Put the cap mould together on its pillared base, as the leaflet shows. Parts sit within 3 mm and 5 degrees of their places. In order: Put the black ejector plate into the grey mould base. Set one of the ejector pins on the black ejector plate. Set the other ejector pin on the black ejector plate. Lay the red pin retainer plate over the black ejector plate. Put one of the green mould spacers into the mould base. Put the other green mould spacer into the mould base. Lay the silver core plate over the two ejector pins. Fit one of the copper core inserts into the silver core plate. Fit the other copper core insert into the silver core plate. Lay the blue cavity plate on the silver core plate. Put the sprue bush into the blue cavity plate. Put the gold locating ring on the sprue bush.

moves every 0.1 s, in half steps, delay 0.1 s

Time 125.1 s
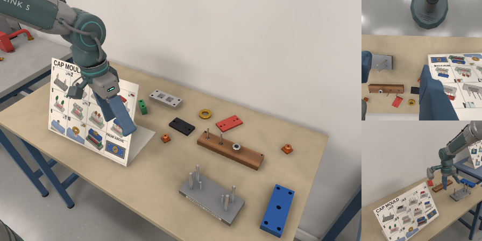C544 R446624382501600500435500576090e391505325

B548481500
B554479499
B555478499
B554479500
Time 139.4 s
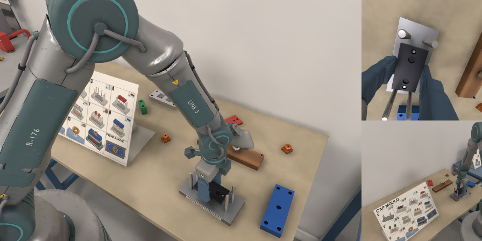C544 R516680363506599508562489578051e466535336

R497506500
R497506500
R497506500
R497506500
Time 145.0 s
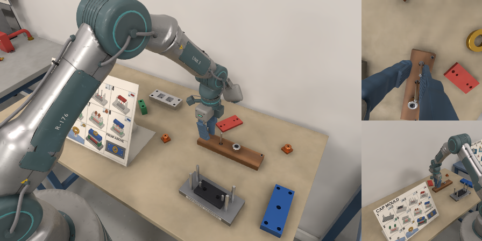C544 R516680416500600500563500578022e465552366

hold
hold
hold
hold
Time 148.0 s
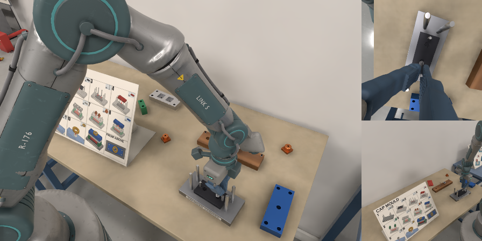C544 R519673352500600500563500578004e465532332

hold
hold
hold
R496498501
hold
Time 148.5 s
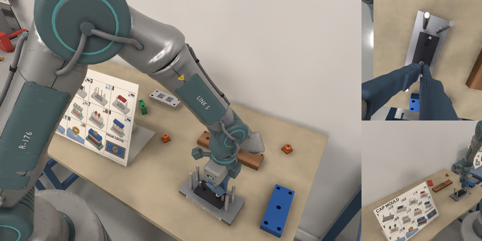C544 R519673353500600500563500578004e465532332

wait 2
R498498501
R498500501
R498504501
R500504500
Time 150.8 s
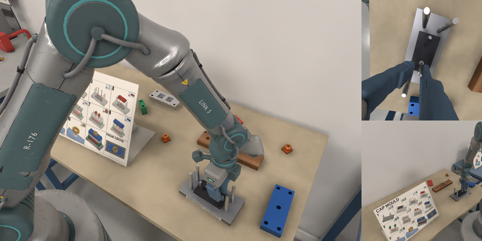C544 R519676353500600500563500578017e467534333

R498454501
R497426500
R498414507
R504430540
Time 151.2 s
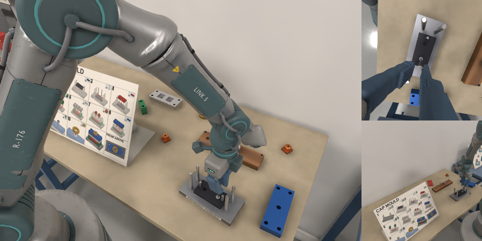C544 R519665353500600500563500578017e462530331

R510460577500500500505
R515486598
R514498601
R513502600
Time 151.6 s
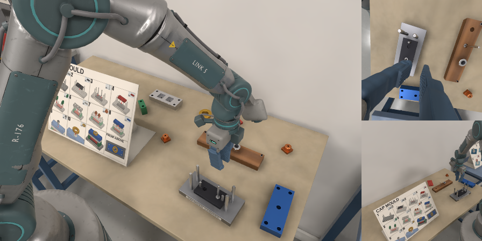C544 R522657370500600500563500578022e458529336

R513502600
R514502601
R514504598
R515510596
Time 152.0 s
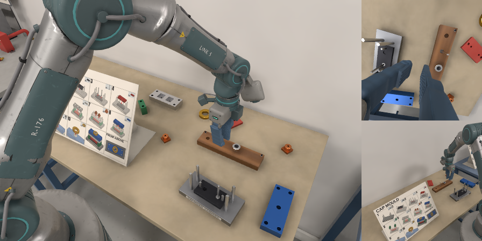C544 R525658392500600499563501578022e462536347

R512516590
R508524562
R504528530
R500518510
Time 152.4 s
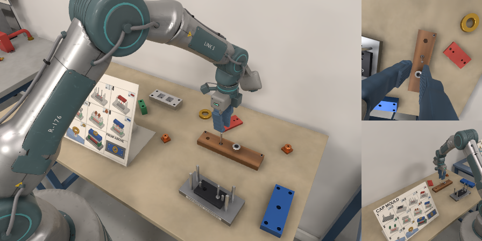C544 R528663409500600499563501578022e465545358

hold
hold
hold
hold
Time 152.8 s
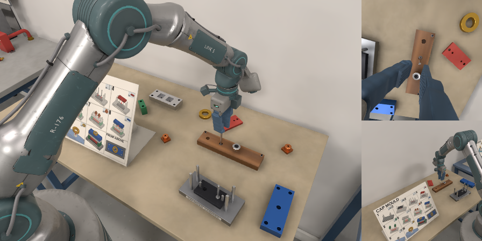C544 R528665409500600500563500578022e466547359

hold
hold
R500498497
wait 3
R496512498
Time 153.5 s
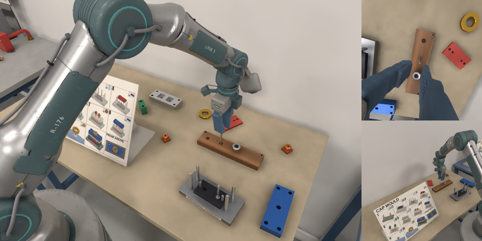C544 R528665409500600500563500578022e466547359

R495530497
R496548498
R499554498
R499546498
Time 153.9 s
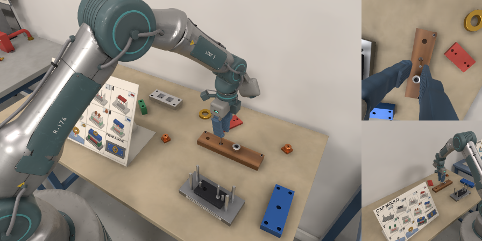C544 R528671409500600500563500578022e468550360

R498532497
R496516498
R495506497
hold
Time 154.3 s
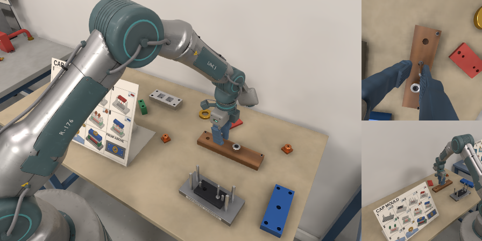C544 R528679409500600500563500578022e470554362

hold
hold
R499498498500500500478
hold
hold
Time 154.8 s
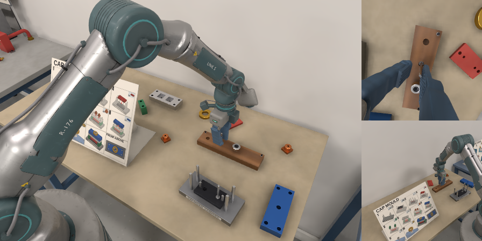C544 R528680409500600500563500578022e470554362

hold
hold
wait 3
R499488498
R498476497
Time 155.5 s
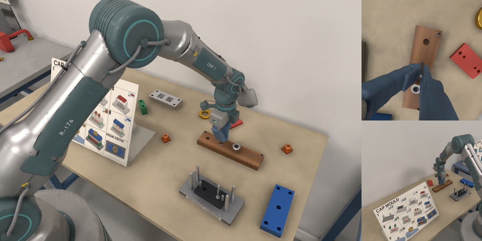C544 R528680409500600500563500578004e470554362

R495458491
R491446482
R481442457
R472448430
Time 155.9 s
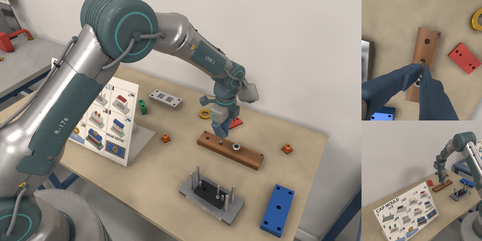C544 R527672407500600500563500578004e467549359

R467454414
R466460409
R466464410
R466466410
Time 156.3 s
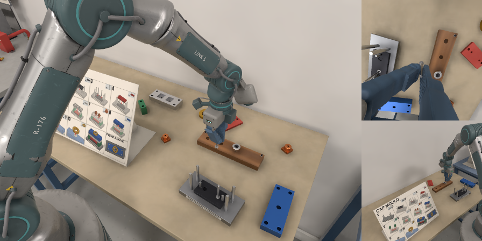C544 R520662390501600501563499578004e460535348

R464466408
R463470409
R466490417
R471516429
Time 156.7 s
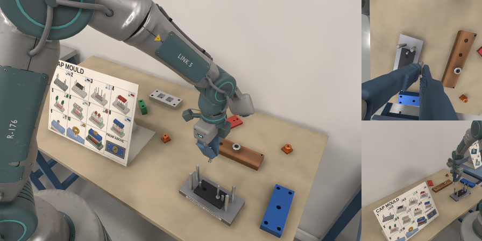C544 R513656370501600501563499578004e452525335

R483552457
R493576485
R497572500
R498550501
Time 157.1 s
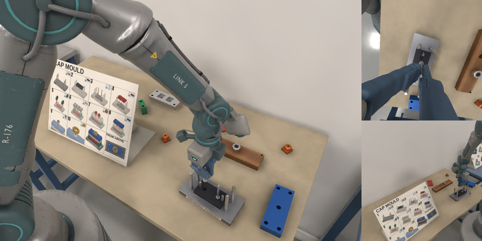C544 R509666360500600500563500578004e456527334

R496522498
hold
R497496500
hold
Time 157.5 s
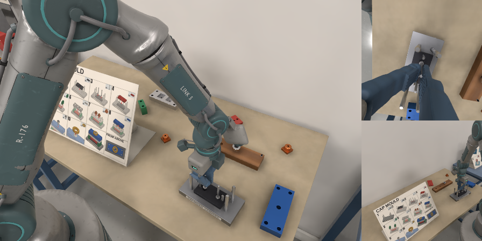C544 R509673360500600500563500578004e460530336

hold
hold
hold
R497498502
hold
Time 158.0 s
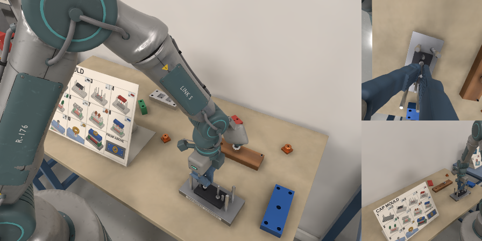C544 R509673360500600500563500578004e460530336

hold
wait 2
R497502500
R496506498
R497506500
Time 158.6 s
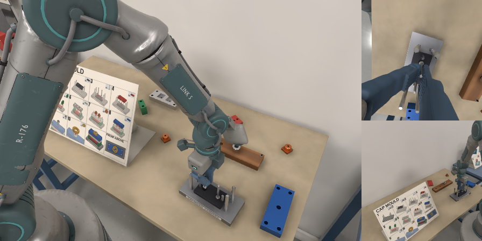C544 R509673360500600500563500578004e460530336

R499504498
R499504498
R497504500
R497504500
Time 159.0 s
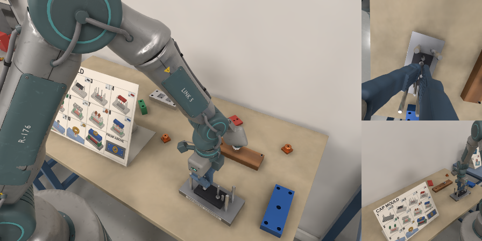C544 R509675360500600500563500578004e461531337

R497504500
R497504500
hold
hold
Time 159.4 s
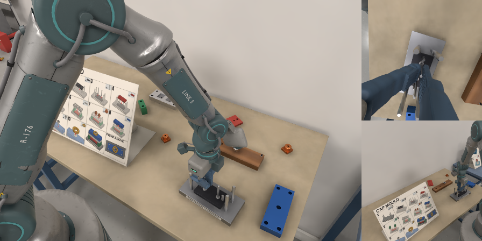C544 R509676360500600500563500578004e462532337

hold
R499498498500500500511
hold
hold
hold
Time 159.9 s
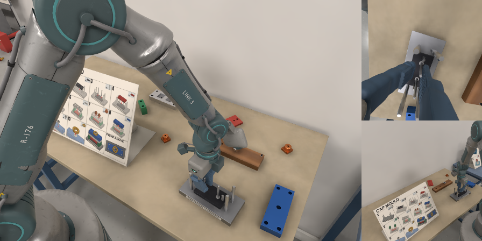C544 R509677360500600500563500578017e462532337

R498498501
R500498503
R500486503
R498464501
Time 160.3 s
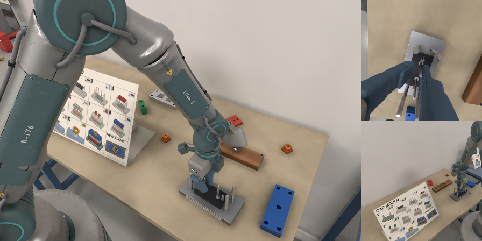C544 R510677361500600500563500578017e462532337

R498438501
R498416501500498500500
R505424522500490500500
R516458559502476499500
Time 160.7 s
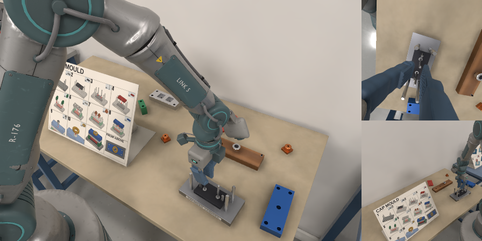C544 R510665361500600500562500578017e455526334

R524492589502466499540
R528512599503464501540
R528518597504464500540
R526520594505464497540
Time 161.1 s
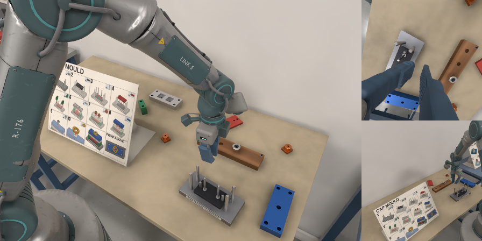C544 R515660378500600501544499590018e456529341

R525522593506464498532
R526522597506466498500
R528522598506464498500
R527522597506464499500
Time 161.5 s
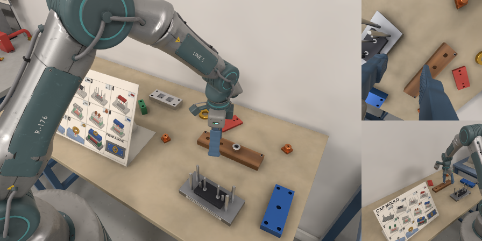C544 R521665399500600504518496598068e462539352

R527522595506464499500
R526522597506464500500
R528522596506464500500
R528524596506464498500
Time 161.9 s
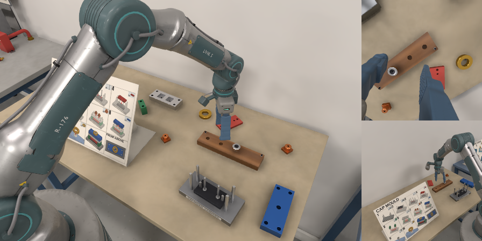C544 R527670420499600506491494599068e468553364

R526526592506466499500
R525530589504466501500
R521534570504472501500
R511538542504480499500
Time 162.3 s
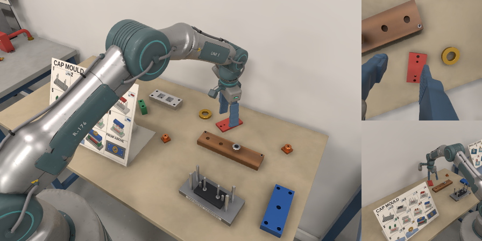C544 R533676441496600508465491593068e473573375

R504528517504488500500
R501512503
hold
hold
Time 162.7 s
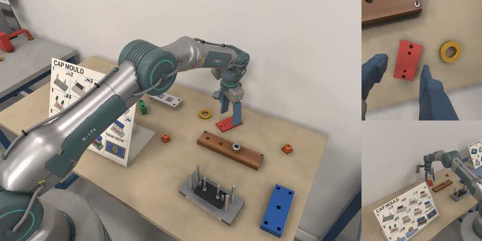C544 R534683447495599509455490589068e474583378

hold
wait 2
R500496496
hold
hold
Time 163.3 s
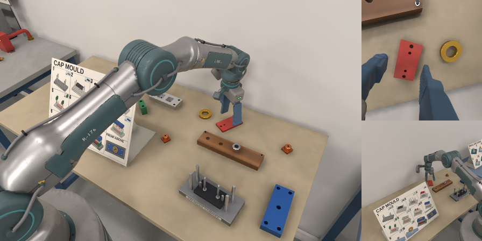C544 R534683447495599509456489589068e475583378

hold
R496506494
R493516491
R495526491
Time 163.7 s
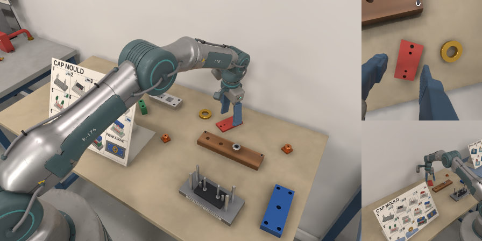C544 R534683446495599509456489589068e475583378

R496530494
R498526495
R499516497
R500508496
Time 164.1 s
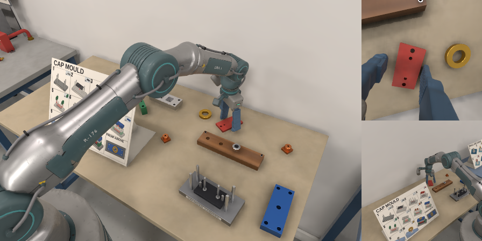C544 R534690445495599509456489589068e475585378

R501502494
hold
hold
R496498498500500500460
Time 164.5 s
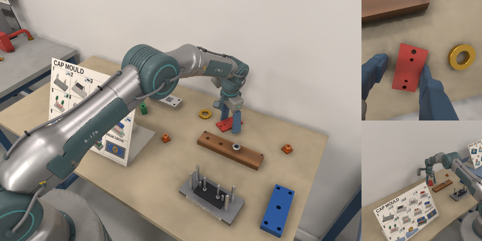C544 R534691445495599509456489589068e476586378

R496498498500500500460
R499498497501500498460
R499496497501500498460
R498496499500500500490
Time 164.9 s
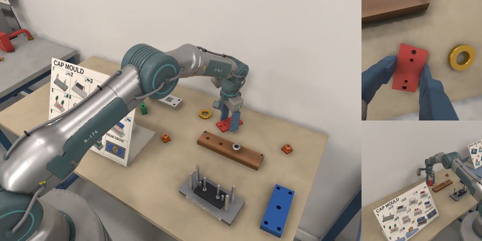C544 R534691444495599509456489589051e476586378

R498496499500500500490
R499496497500500500490
hold
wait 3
R499486497
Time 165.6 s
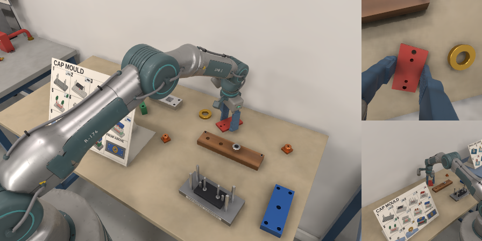C544 R534691445495599509456490589051e476586378

R496476494500502500500
R493460477501512498500
R487448453500522500500
R483442427500530500500
